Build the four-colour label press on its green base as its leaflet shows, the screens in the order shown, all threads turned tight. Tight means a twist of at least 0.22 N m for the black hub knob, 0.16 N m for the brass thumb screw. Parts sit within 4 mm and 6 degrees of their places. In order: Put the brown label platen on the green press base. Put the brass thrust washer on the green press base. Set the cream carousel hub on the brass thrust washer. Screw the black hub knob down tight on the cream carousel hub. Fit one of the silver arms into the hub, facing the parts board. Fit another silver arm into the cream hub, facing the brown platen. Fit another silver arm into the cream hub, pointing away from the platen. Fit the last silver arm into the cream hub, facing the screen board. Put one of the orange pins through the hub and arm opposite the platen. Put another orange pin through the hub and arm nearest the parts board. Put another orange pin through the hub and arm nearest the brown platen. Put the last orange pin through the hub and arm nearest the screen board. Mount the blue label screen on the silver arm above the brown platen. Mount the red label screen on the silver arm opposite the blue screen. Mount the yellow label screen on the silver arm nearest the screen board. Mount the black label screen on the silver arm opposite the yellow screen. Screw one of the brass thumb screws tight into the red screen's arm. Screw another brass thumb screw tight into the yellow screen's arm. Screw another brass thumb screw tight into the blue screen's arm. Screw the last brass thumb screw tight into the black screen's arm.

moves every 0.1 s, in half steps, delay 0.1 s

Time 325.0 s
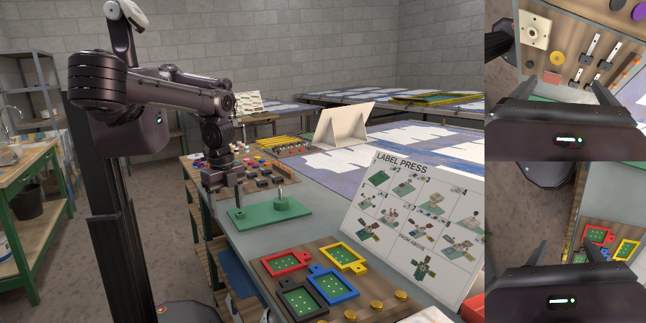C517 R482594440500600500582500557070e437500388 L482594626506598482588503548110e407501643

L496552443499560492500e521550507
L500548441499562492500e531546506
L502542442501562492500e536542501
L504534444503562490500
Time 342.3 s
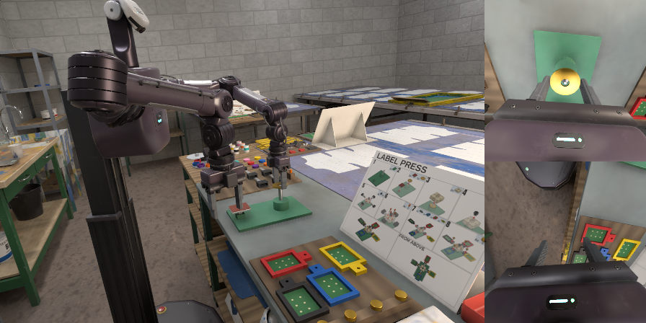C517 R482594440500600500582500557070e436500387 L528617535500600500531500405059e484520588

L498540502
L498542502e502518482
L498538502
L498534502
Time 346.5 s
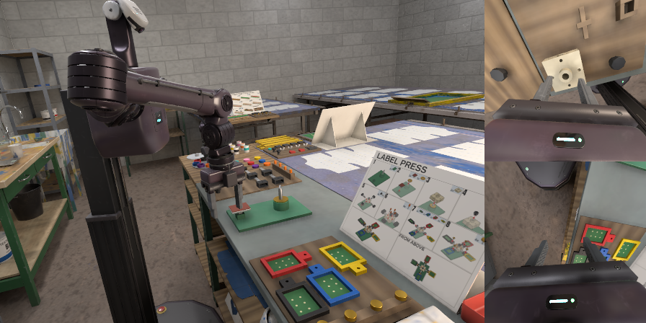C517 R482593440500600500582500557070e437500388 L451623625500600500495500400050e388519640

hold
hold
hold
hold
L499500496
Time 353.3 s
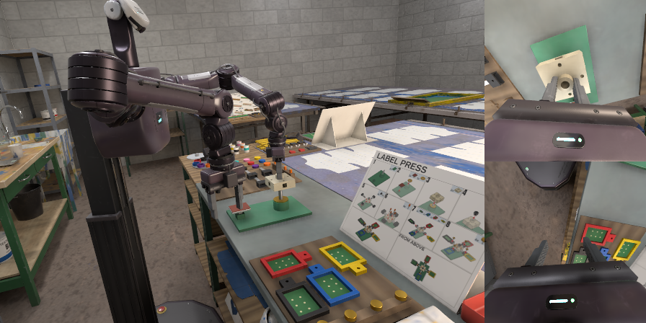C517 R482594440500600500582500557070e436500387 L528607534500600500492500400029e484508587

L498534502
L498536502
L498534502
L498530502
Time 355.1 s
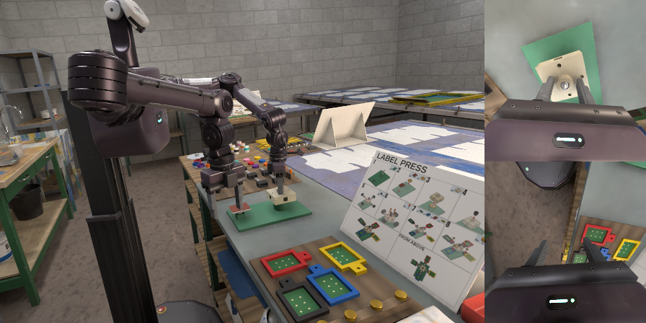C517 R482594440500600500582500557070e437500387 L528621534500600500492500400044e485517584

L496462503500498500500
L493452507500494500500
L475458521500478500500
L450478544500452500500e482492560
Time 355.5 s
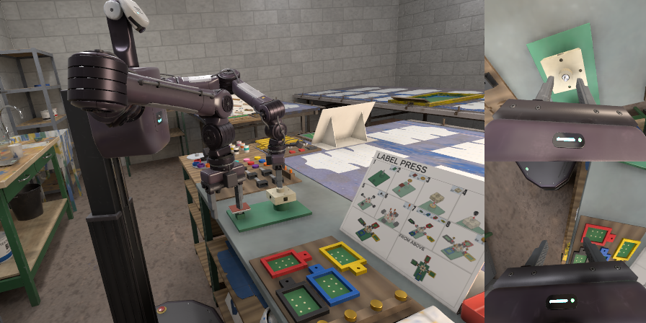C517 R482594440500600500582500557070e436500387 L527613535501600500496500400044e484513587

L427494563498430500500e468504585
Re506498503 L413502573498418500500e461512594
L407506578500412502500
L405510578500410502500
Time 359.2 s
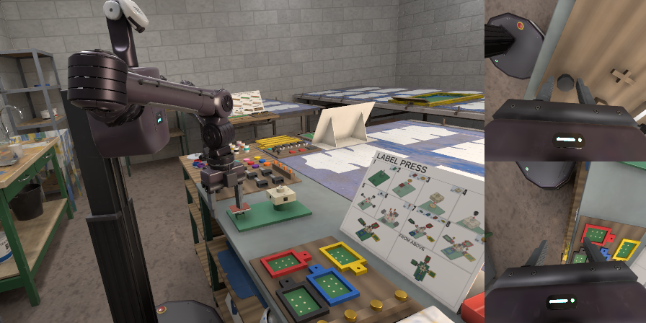C517 R482593440500600500582500557070e437500387 L458638592500600500574500567036e427522642

hold
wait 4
L500486500
L505472495500498498500
L525466477500490498500
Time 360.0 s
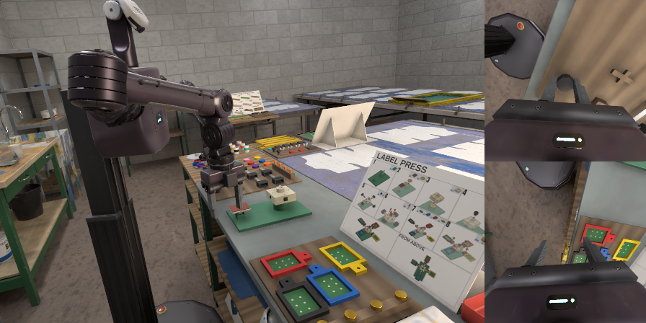C517 R482594440500600500582500557070e437500387 L459637592500600500574500567032e426522642

L548464458500482500500e563502484
L571464439500474502500e597502473
L584462429500470502500e609504458
L589460423500468500500e606504448
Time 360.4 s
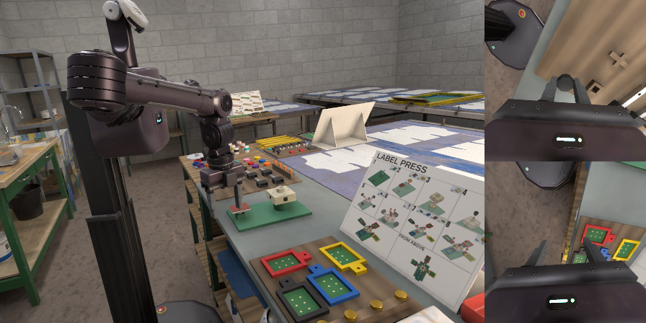C517 R482593440500600500582500557070e437500388 L469629584500600500565500576032e437522639

L589460423500466500500e599498443
L587462423500466500500
L587464423500466498500
L587466423500466498500
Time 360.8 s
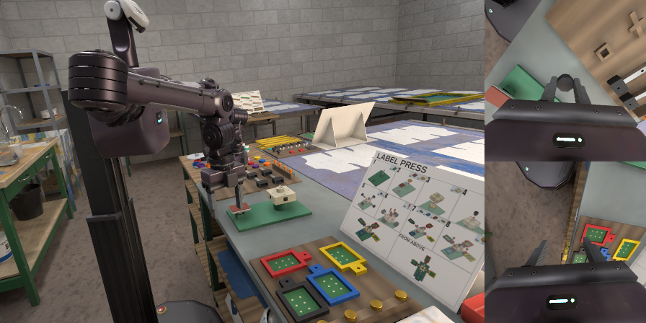C517 R482594440500600500582500557070e437500387 L489621567500600500544500590032e459522627

L589466423500466500500
L589468423500466500500e569480408
L589468425500466498500e561470405
L584472429498470498500e551472406
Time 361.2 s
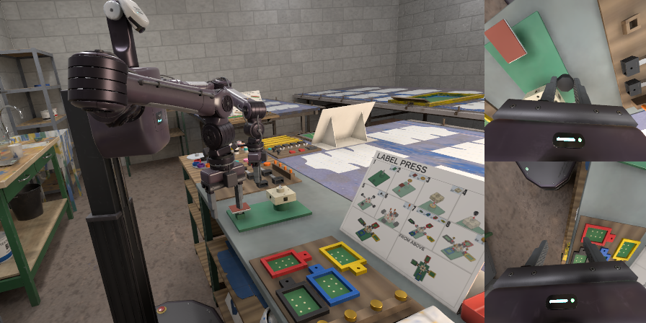C517 R482594440500600500582500557070e436501387 L512613547500600501515499599032e478518604

L575476435498472500500e541480409
L555486455500480498500e528488427
L531496476500488498500
L513498492498494498500
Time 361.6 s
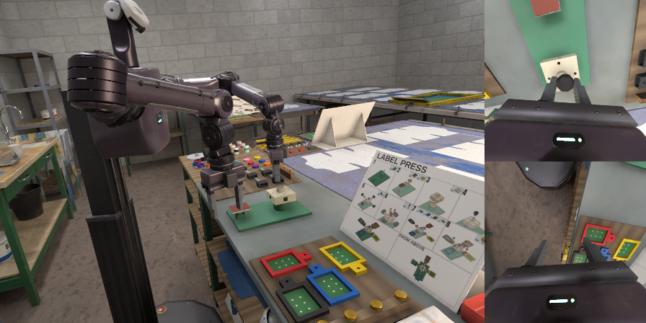C517 R482594440500600500582500557070e436500387 L527610535500600501497499600032e484515588

hold
hold
hold
hold
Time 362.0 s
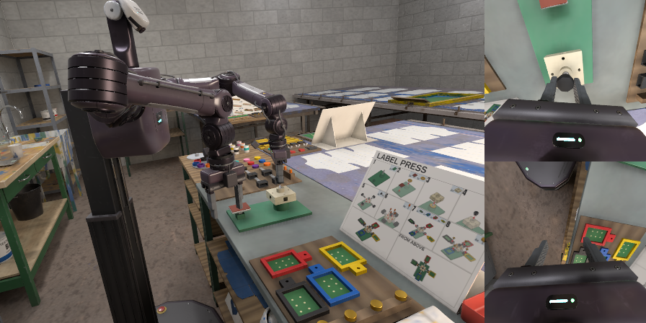C517 R482594440500600500582500557070e436500387 L528609534500600500495500600032e484515588

hold
hold
L497500504
hold
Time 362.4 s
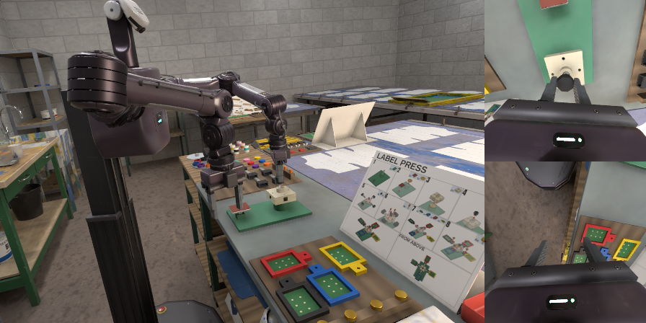C517 R482594440500600500582500557070e436500387 L528610534500600500495500600032e484515588

hold
hold
L497502504
L497504504
L497508504
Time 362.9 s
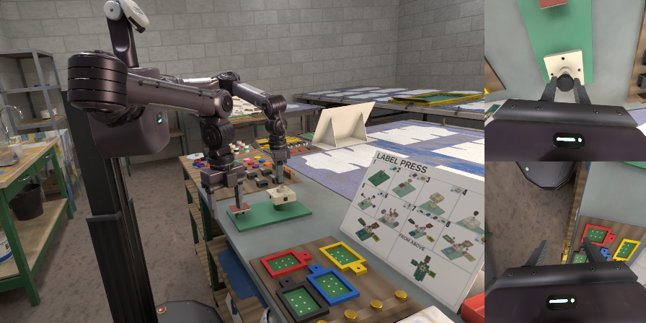C517 R482594440500600500582500557070e436500387 L528610534500600500495500600032e484516588

L497512504
L496514503
L496512501500508500500
L498506502500548500500
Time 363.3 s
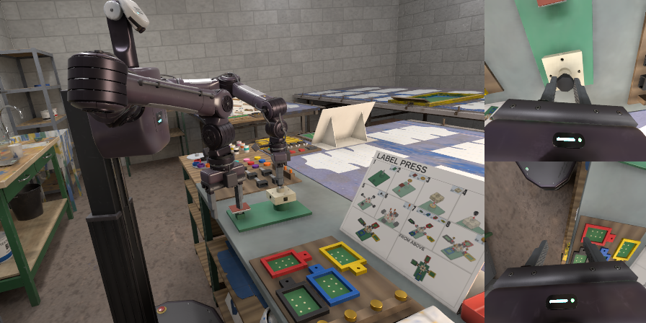C517 R482594440500600500582500557070e436500387 L528613535500600500495500600032e484517588

L498500502500594500500
L496500503500614500500e504470484
L496500503502616500500
L496500503502616500500
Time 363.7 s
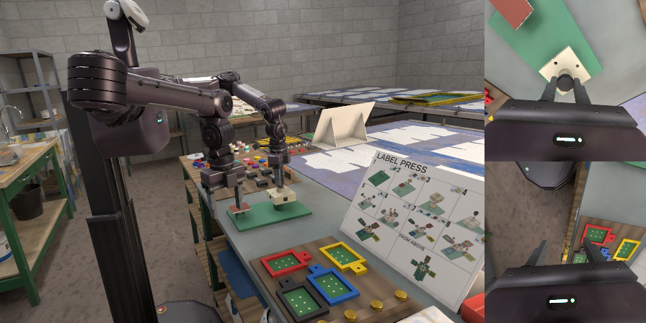C517 R482593440500600500582500557070e437500387 L528613534500600500552500585032e484513587

L497500504502616500500
L497500504502616500500e501466478
L497500504500618500500
L497500504502618500500
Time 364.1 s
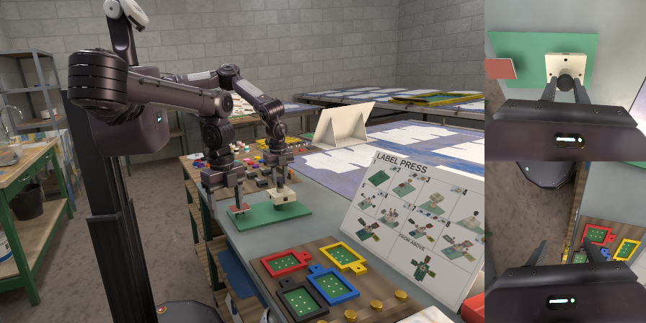C517 R482594440500600500582500557070e437500387 L528613534500600500599500513032e485507583

L497500504502616498500e500484488
L497498504500616498500e501498496
L497498504500616500500e503508496
L499498504500616500500e500502498
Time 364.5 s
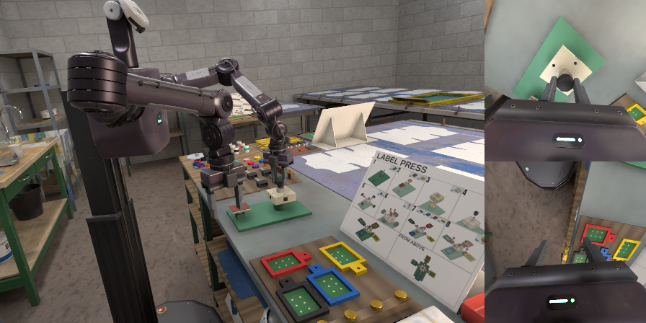C517 R482594440500600500582500557070e437500387 L528613534500600500572500430032e484503581

L499498504500616500500e501502494
L499498504500616500500e501502496
L500498502500616500500e503506494
L500498502500618498500e503506492
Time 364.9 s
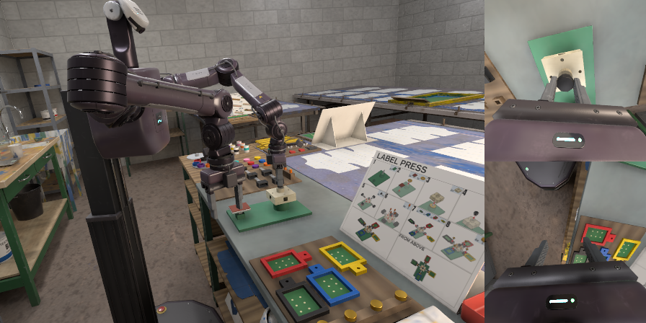C517 R482594440500600500582500557070e436501387 L528614534500600500491500400032e484503581

L500498502500618500500e501502496
L500498502500616500500e501500492
L498498502500616498500e501500494
L498498502500616500500e501500496
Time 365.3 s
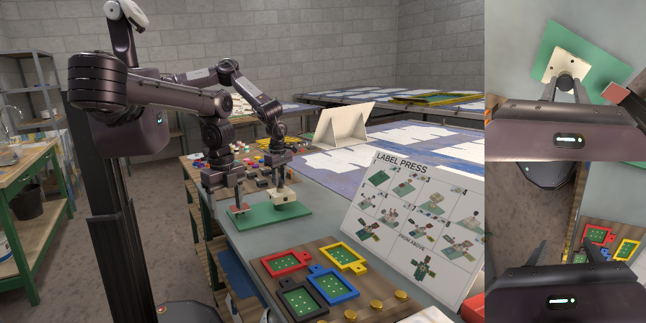C517 R482594440500600500582500557070e436500387 L528614535500600500416500445032e485503581

L498498502500608500500e501500496
L498498502500568500500
L498498502500524500500
hold
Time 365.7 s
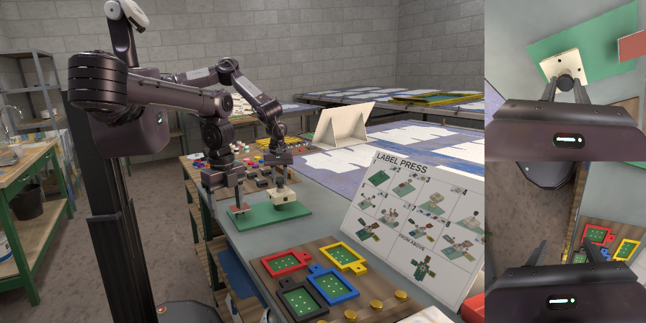C517 R482594440500600500582500557070e436500387 L528614535500600500401500515032e484502581

hold
L498498502500500500510
L498498502500500500508
hold
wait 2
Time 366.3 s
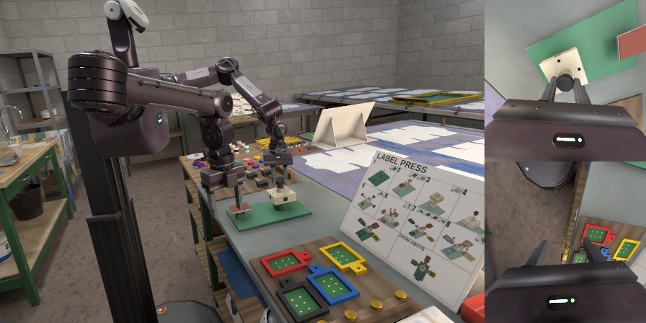C517 R482594440500600500582500557070e436500387 L528614535500600500401500517037e484502581

hold
L498498502498474500500e503528510
L498500502498430500500
L497502506500400500500
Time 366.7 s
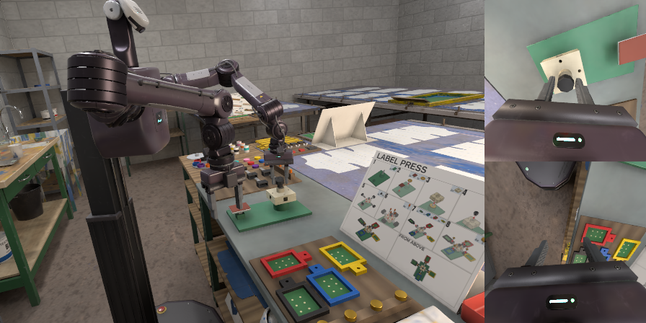C517 R482594440500600500582500557070e436500387 L528613534500600500400500501040e485504582

L497500504500390500500
L496500501500388500500
L496500499500388500500e501524504
L498500500500390500500
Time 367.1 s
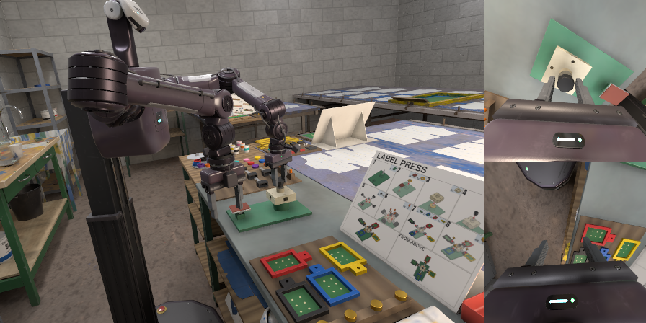C517 R482594440500600500582500557070e436500387 L528614535500600500433500426040e484512586

L500500502500390500500
L497500504500388500500
L497500504500388500500e500520500
L498500502500390500500e501504494
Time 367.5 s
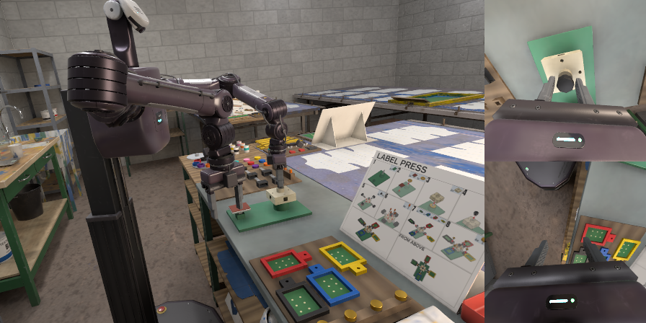C517 R482594440500600500582500557070e436500387 L528614535500600500512500401040e484517588

L498498502500390500500e503500492
L496498501500390500500e503496492
L496500501500388500500e503502492
L498500502500388500500e501502494
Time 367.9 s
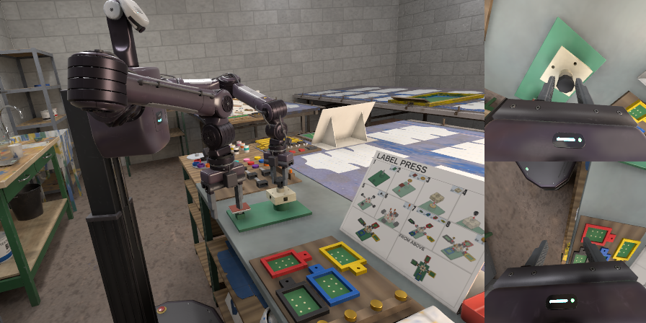C517 R482594440500600500582500557070e436500387 L528614535500600500582500443040e484517588

L498500502500390500500e499502496
L498498502500390500500e501508496
L498498502500388500500e501502494
L498502502500388500500e501500492
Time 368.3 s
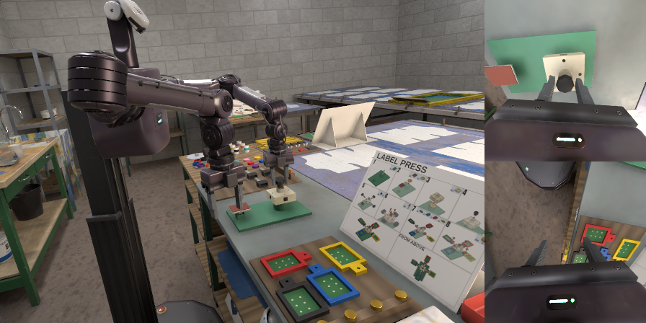C517 R482594440500600500582500557070e436501387 L528614535500600500597500525040e484518588

L498500502500390500500e501498492
L496500503500390500500e501502496
L498500502500388500500e498508498
Re506500503 L498500502500414500480
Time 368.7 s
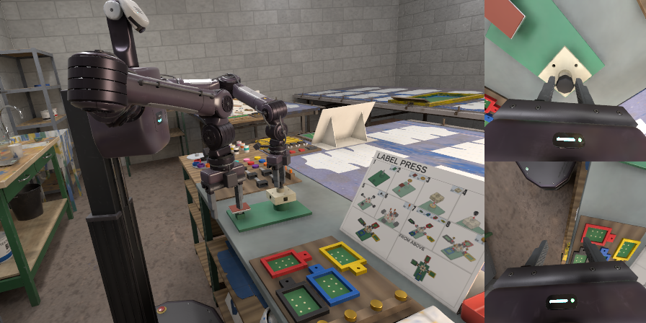C517 R482594440500600500582500557070e436501387 L528615535500600501535499594040e484519587

L498496502498460500500
L498498502498490500500
hold
L498498502
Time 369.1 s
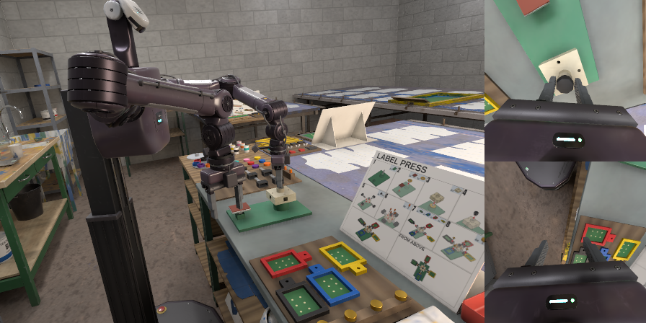C517 R482594440500600500582500557070e436500387 L528615534500600500517500599033e484519588

hold
L498498502500528500500
L498498502500574498500
L498498502500606498500
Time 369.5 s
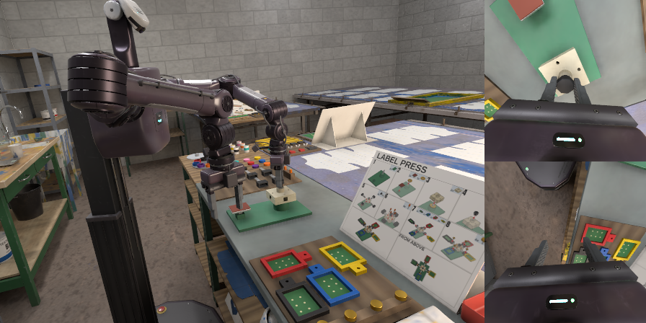C517 R482594440500600500582500557070e436500387 L528615534500600500533500594032e484519588

L498498502502616500500e507470481
L498498502502616500500
L498498502500616498500
L498498502500616498500e502472484
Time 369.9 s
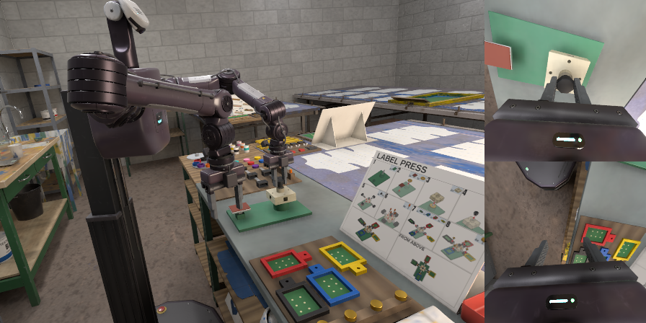C517 R482594440500600500582500557070e436501387 L528615534500600500597500524032e485511585

L498498502500618498500
L498498502500618498500e501466476
L498498502500616498500e500476482
L498498502500616500500e499488492
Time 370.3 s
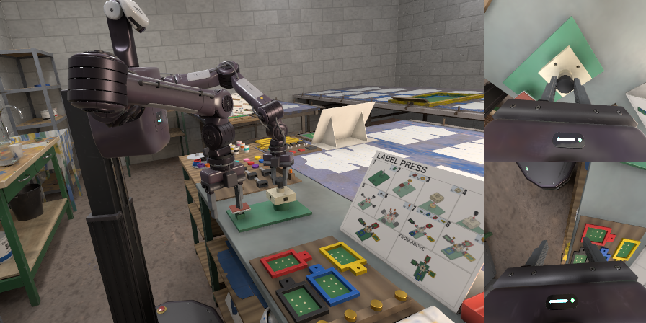C517 R482594440500600500582500557070e436500387 L528615534500600500585500447032e485506582

L498498502500616500500e501498494
L498498502500616498500e500502500
L498498502500616500500e500502500
L498498502500616500500e500502500
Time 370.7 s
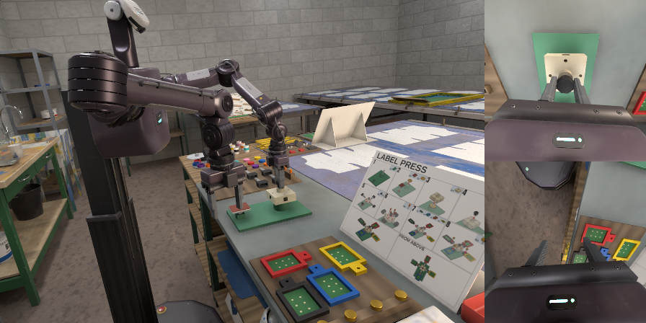C517 R482594440500600500582500557070e436501387 L528615534500600500501500400032e485504581

L498496502500616500500e500498498
L497496504500616500500e501498496
L497496504500618500500e500502498
L497496504500616500500e500502498
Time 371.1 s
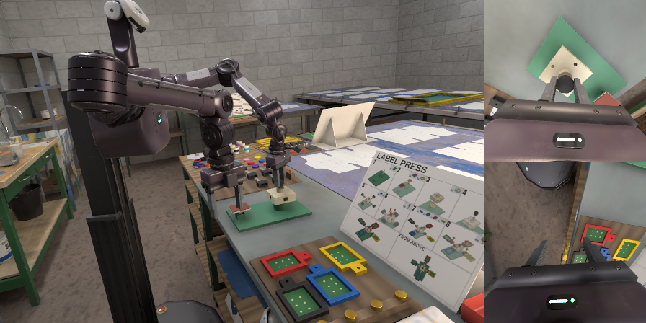C517 R482594440500600500582500557070e436501387 L528615534500600500430500428032e485504581

L497496504500616500500e501500496
L497496504500590500510e503508494
L497496504500542500508
L497496504500510500500
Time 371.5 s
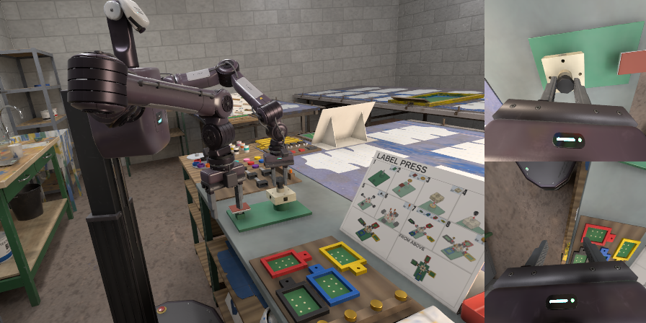C517 R482594440500600500582500557070e436500387 L528615534500600500400500495032e485504582

hold
hold
hold
hold
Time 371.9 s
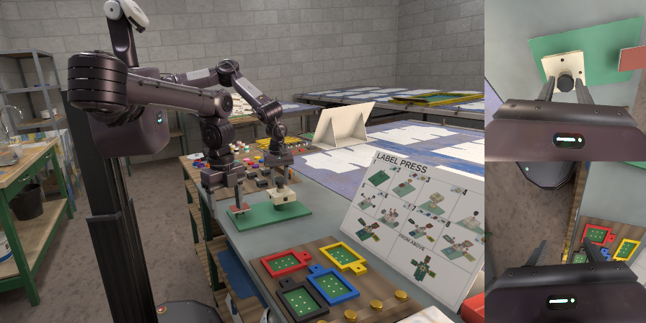C517 R482594440500600500582500557070e436500387 L528614535500600500400500495040e485504582

hold
hold
hold
L498500502500452500500
L498498502500406500500
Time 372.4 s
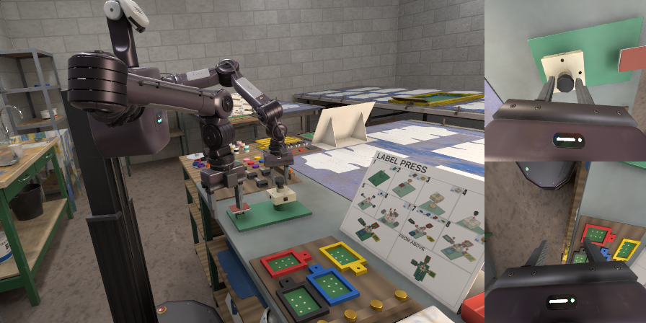C517 R482594440500600500582500557070e436500387 L528615535500600500401500490040e485504581

L497498504500390500500
L498500502500388500500
L498500502500388500500
L498498502500390498500
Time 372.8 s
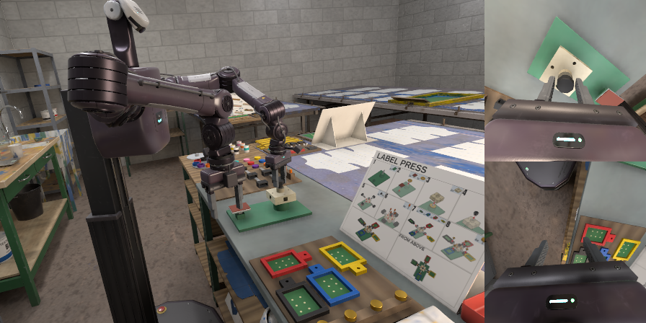C517 R482594440500600500582500557070e436500387 L528615534500600500442500419040e485511585

L496498501500390498500
L496500501500390500500
L497500504500388500500e498518500
L497498504500388500500e501506496
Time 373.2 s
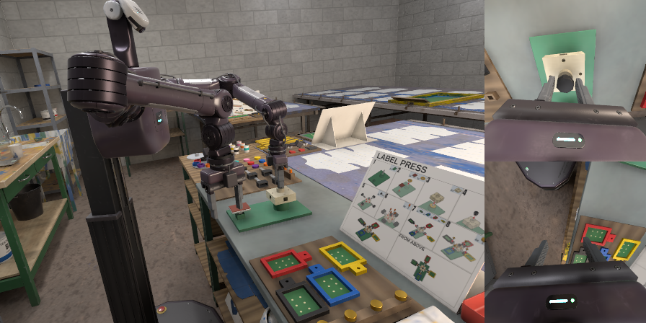C517 R482594440500600500582500557070e436500387 L528615535500600500523500403040e484518587

L498498502500388500500e501504494
L498498500498390500500e503502494
L498498502498390500500e503498496
Re506496503 L497498504500388500500e501504494
